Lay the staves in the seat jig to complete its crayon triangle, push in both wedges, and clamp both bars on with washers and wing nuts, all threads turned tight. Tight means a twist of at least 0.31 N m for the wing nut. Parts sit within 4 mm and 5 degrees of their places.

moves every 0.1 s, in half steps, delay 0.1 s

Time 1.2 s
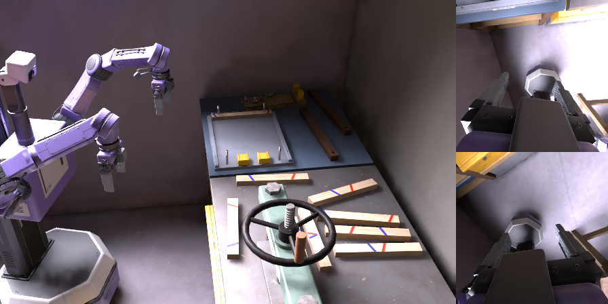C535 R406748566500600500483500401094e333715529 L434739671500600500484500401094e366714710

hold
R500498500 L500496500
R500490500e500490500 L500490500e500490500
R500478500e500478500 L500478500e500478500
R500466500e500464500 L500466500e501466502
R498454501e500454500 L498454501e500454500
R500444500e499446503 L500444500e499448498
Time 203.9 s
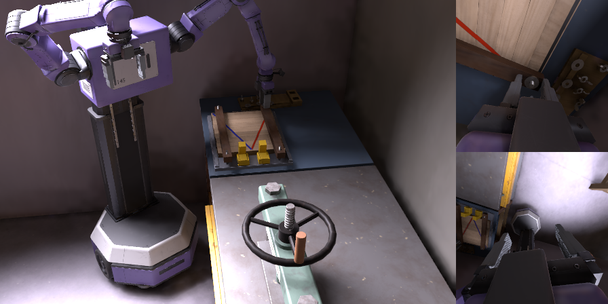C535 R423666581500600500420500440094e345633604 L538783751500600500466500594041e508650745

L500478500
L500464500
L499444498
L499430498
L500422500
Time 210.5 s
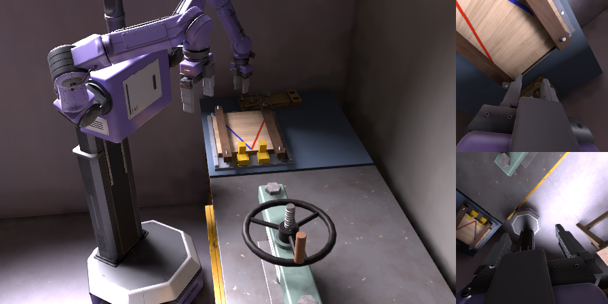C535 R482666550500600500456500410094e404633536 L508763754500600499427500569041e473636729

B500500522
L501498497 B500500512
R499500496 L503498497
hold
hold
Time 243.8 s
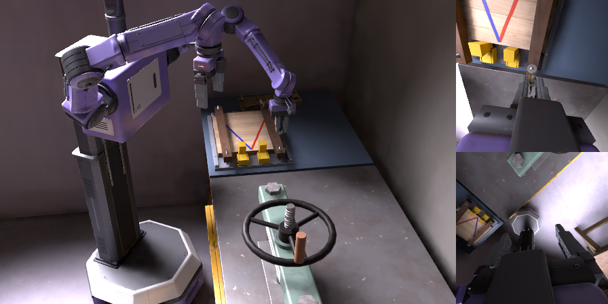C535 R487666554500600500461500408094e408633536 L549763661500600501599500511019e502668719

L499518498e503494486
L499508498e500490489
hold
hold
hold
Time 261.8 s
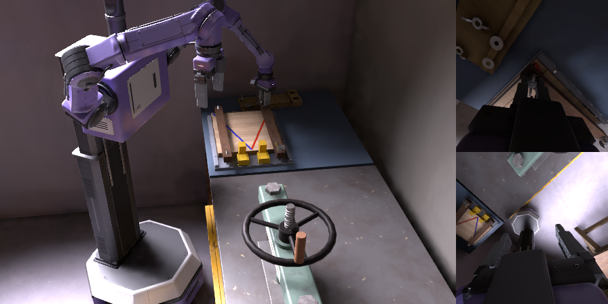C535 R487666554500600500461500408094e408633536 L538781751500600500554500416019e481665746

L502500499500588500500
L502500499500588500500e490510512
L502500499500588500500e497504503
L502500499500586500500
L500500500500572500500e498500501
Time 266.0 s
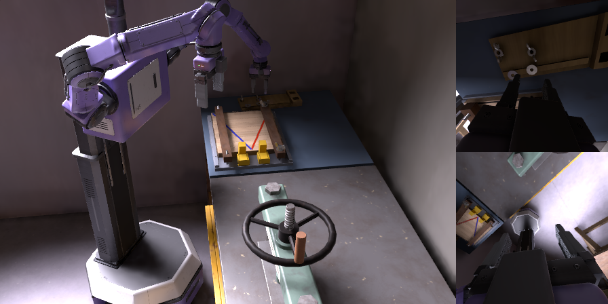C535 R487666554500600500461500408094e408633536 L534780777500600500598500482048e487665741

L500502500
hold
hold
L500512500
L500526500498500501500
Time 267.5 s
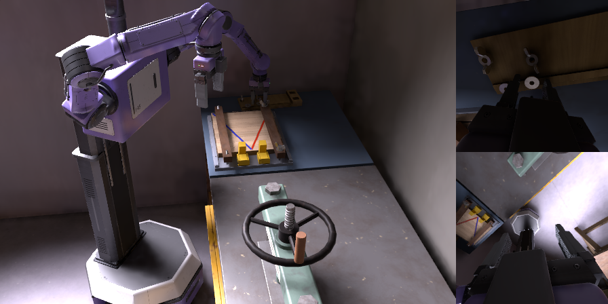C535 R487666554500600500461500408094e408633536 L533795777500600500598500482048e488678743

L500500500500500500460
L500500500500500500460
L500500500500500500467
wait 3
L500496500
L500490500
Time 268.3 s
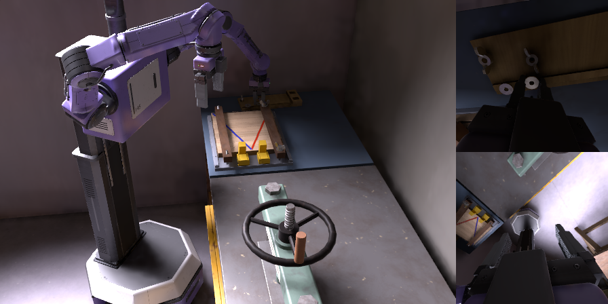C535 R487666554500600500461500408094e408633536 L533795778500600500598500482028e488679743

L499480498
L499470496
L488454492
L477440483
L451430465
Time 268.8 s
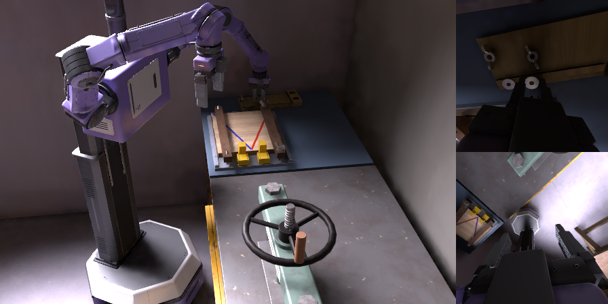C535 R487666554500600500461500408094e408633536 L532789776500600500598500482028e488671742

L423424450
L396422434
L377424422
L368426415
L364428412
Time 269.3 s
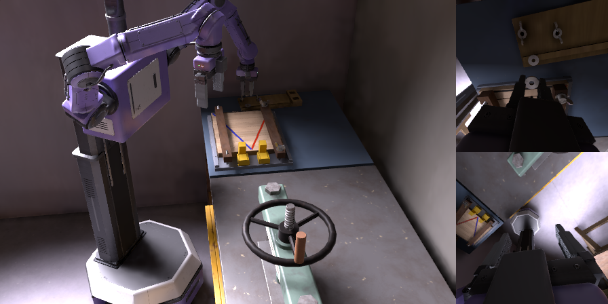C535 R487666554500600500461500408094e408633536 L516775765501600500598499482028e482652737

L367434413
L372442416e442412436
L388460425
L411480439
L441498458
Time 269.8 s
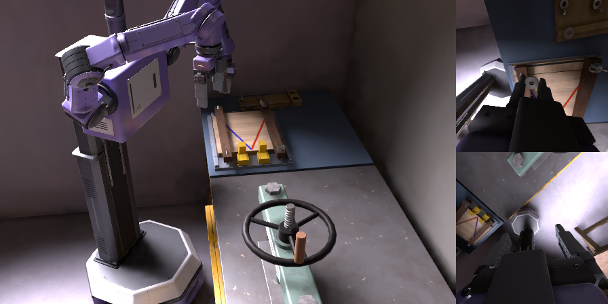C535 R487666554500600500461500408094e408633536 L489763748501600500598499482028e468631724

L466510477
L486514490
hold
L498506501
hold
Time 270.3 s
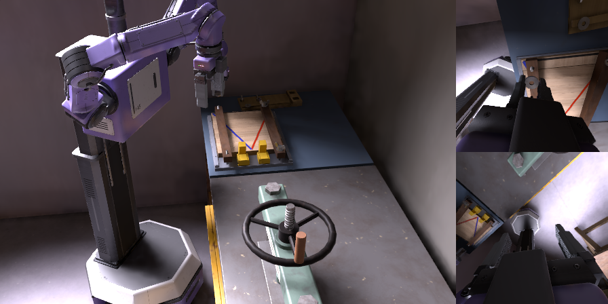C535 R487666554500600500461500408094e408633536 L485765745500600500598500482028e468631725

hold
L500500500
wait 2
L500508500
L500520500
L500538500
L498552501
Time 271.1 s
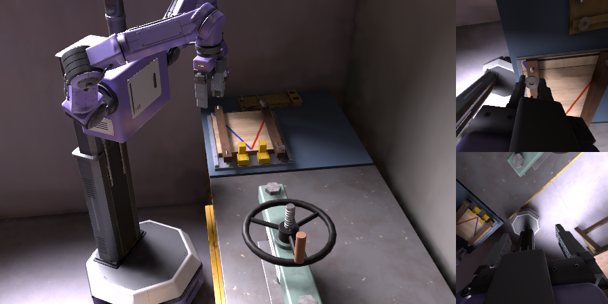C535 R487666554500600500461500408094e408633536 L485767745500600500598500482028e469633727

L498558501
L500556500
L500546500
L499534498
L500522500
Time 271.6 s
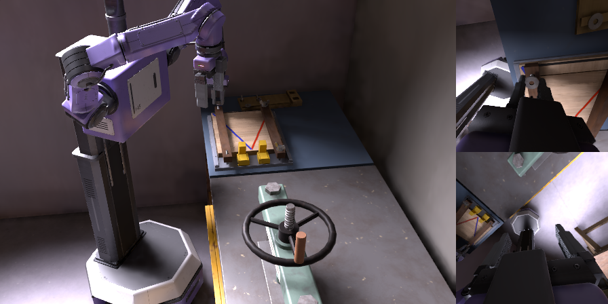C535 R487666554500600500461500408094e408633536 L485777745500600500598500482028e474640732

L500514500
hold
hold
hold
hold
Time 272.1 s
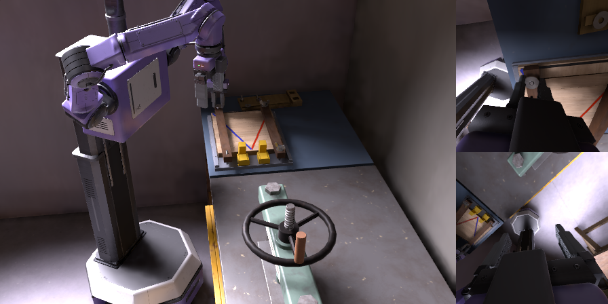C535 R487666554500600500461500408094e408633536 L485780745500600500598500482028e475642734

L500504500
L500510500
L500516500
L500516500
hold
L500504500500500500513
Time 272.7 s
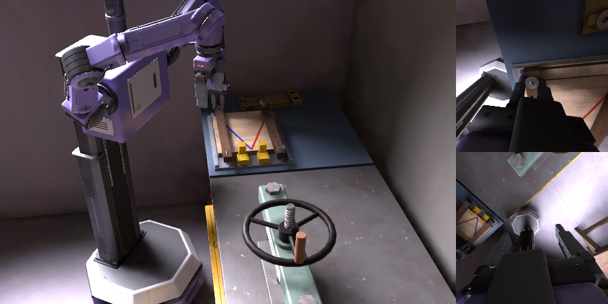C535 R487666554500600500461500408094e408633536 L485783745500600500598500482028e476645736

hold
hold
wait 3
L500496500
L500490500
L503474503
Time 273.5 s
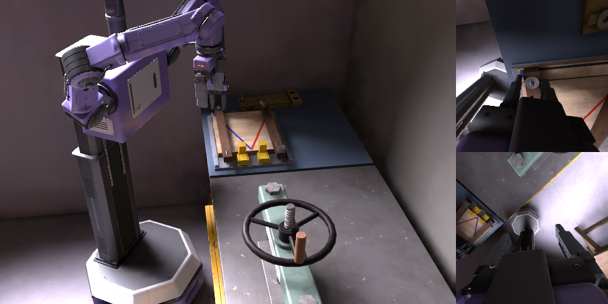C535 R487666554500600500461500408094e408633536 L485782745500600500598500482041e476644735

L512460508502502499500
L533452526502506499500
L556456545500512500500
L588470569500520500500
L610486589500524500515
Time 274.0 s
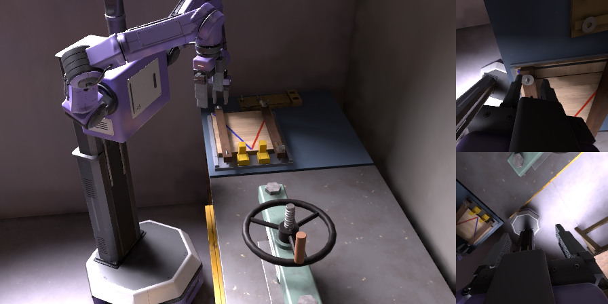C535 R487666554500600500461500408094e408633536 L490775749500600500598500478041e475640731

L625500600500528500500
L627508604500526500500
L611518591499524498500
L590526573501518497500
L558532547501512497500
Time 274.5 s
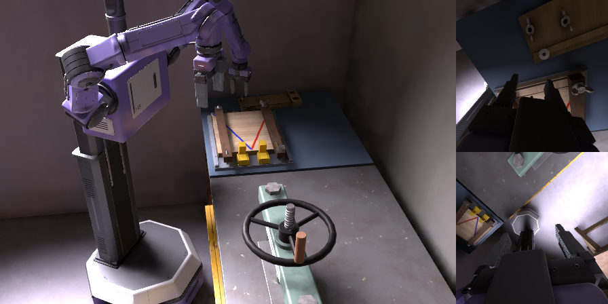C535 R487666554500600500461500408094e408633536 L512775767500600500593500463056e480649736

L531530527
L512524510
hold
L502506499500502500500
hold
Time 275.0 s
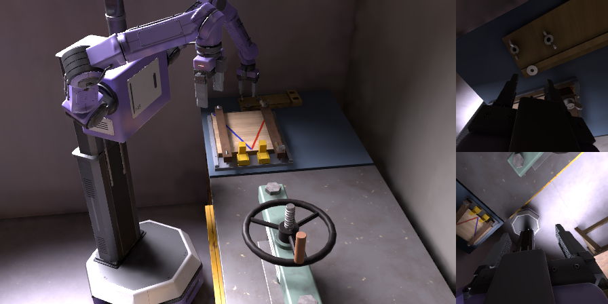C535 R487666554500600500461500408094e408633536 L520780773500600500591500458056e483657740

hold
hold
L500512500
L498526501
L498546501
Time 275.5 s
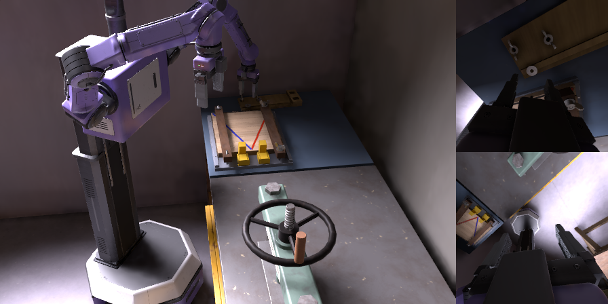C535 R487666554500600500461500408094e408633536 L520782773500600500590500457056e484659740

L500560500
L500566500
L500560500
L500544500
L497528499
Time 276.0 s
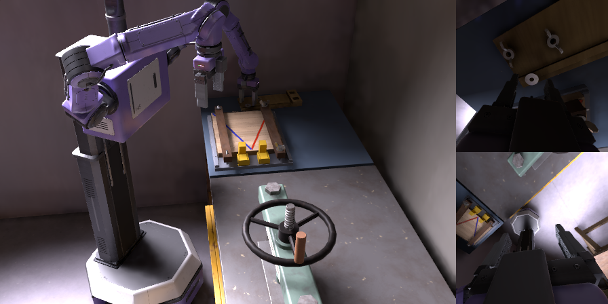C535 R487666554500600500461500408094e408633536 L519794773500600500590500457056e486668743

L500514500
hold
hold
hold
L500500500502500499460
L500500500502500499460
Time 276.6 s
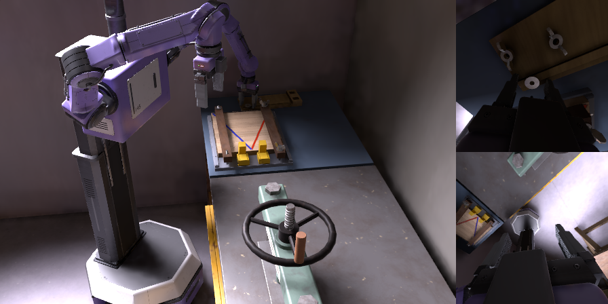C535 R487666554500600500461500408094e408633536 L519796773500600500590500457056e486670743

L500500500500500500460
L500500500500500500490
L500500500500500500490
L500500500500500500490
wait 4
L500496500
L499490498
L499478496
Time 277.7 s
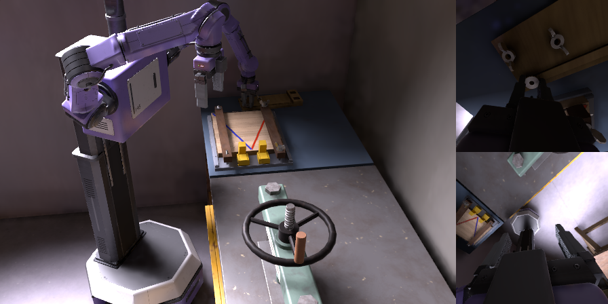C535 R487666554500600500461500408094e408633536 L520795773500600500590500457028e486669743

L498464488
L494450468
L489440442
L480440407
L474444379
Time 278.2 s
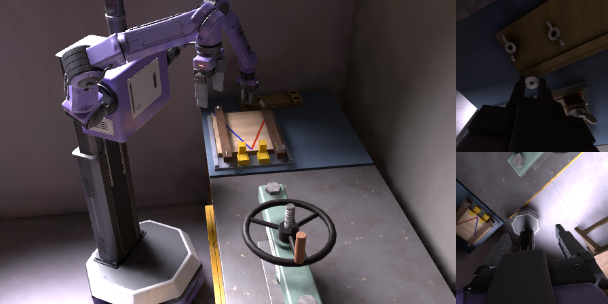C535 R487666554500600500461500408094e408633536 L519788769500600500590500457028e486662740

L468450354
L466456342
L465460334
L464464332
L464464332498500501500
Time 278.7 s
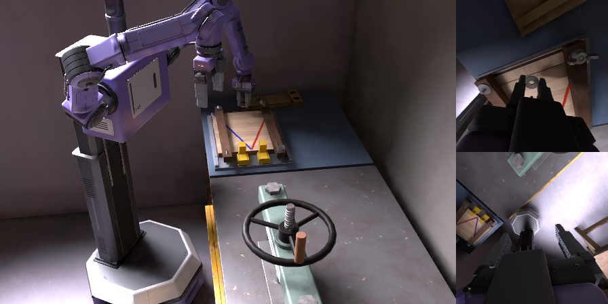C535 R487666554500600500461500408094e408633536 L513777738501600501590500457028e487643719

L463464332
L463464332
L463464332
L464464332
L464464332
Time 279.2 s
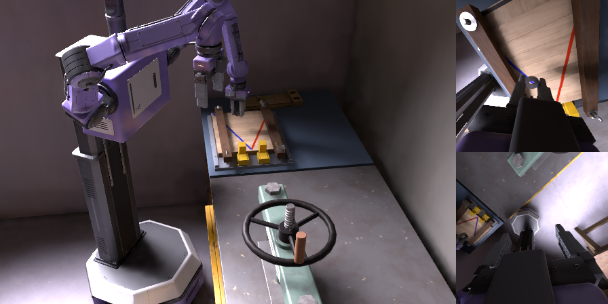C535 R487666554500600500461500408094e408633536 L506770705501600501591500458028e484633695

L464464332e446468384
L464464332
L466470335
L467478346
L472492368
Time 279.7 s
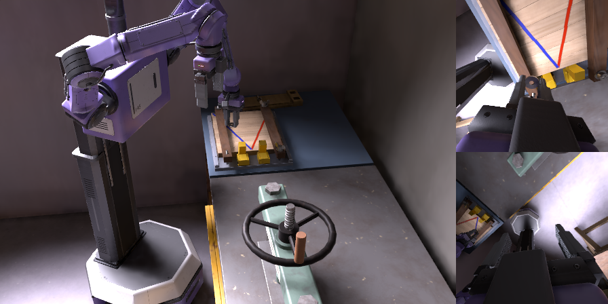C535 R487666554500600500461500408094e408633536 L499763672501600501591500458028e472628671

L477504393
L486512428
L493516458
L499514479
L501510491
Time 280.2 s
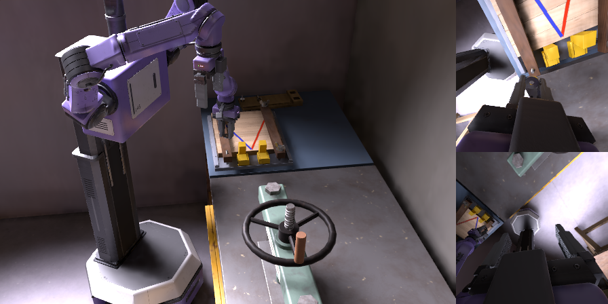C535 R487666554500600500461500408094e408633536 L495764655500600501591500458028e468630662

hold
hold
hold
L500508500
L499520498
L499538498
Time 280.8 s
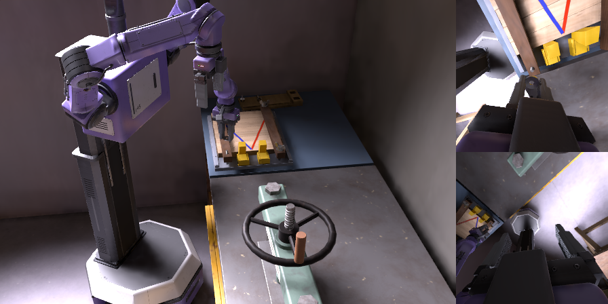C535 R487666554500600500461500408094e408633536 L496765654500600500590500457028e469631662

L499552498
L499558498
L500556500
L500546500
L500534500
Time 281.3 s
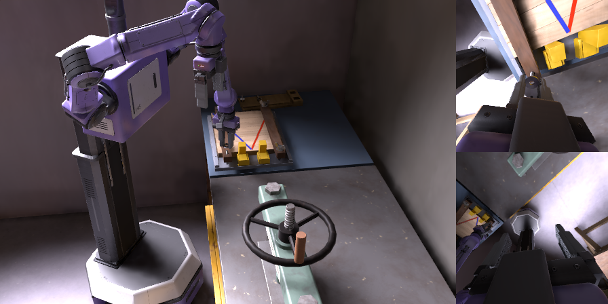C535 R487666554500600500461500408094e408633536 L496776654500600500590500457028e479640659

L500522500
L500514500
hold
hold
hold
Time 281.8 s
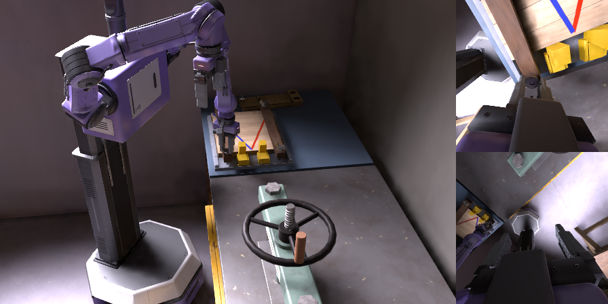C535 R487666554500600500461500408094e408633536 L496780654500600500591500457028e482642659

hold
L499504498
L499510498
L499514498
L499516498
hold
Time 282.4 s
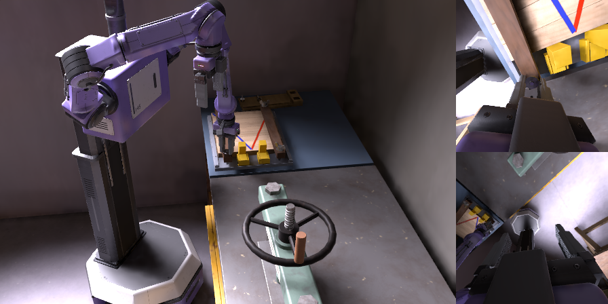C535 R487666554500600500461500408094e408633536 L496781654500600500591500458028e483643659

L499506498500500500513
hold
hold
hold
L501500502
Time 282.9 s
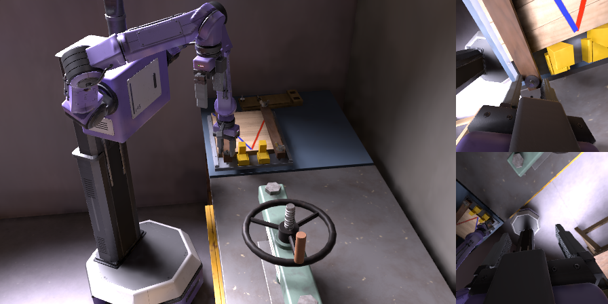C535 R487666554500600500461500408094e408633536 L495783654500600500590500457041e484645658

hold
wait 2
L500496500
L500490500
L503476501500502500500
L509464501500508500500
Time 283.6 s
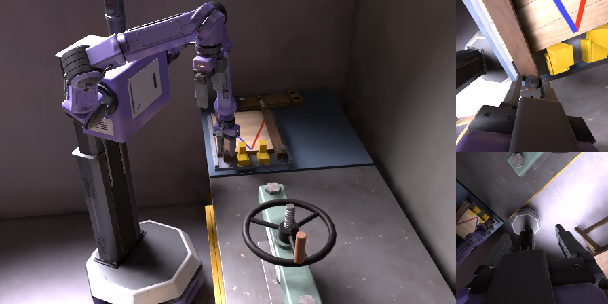C535 R487666554500600500461500408094e408633536 L496782654501600500591500458041e483644659

L527452505500526500500
L550448507500546500500
L578452509501570502500
L603462513501590502500
L621470514500606500500
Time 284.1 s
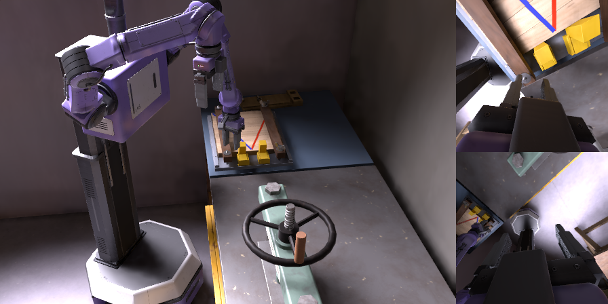C535 R487666554500600500461500408094e408633536 L504773655500600500576500435041e480638663

L629478518500614500504
L633482518500618500500
L633484518500618500500
L631488519500614500500
L624494517499608498500
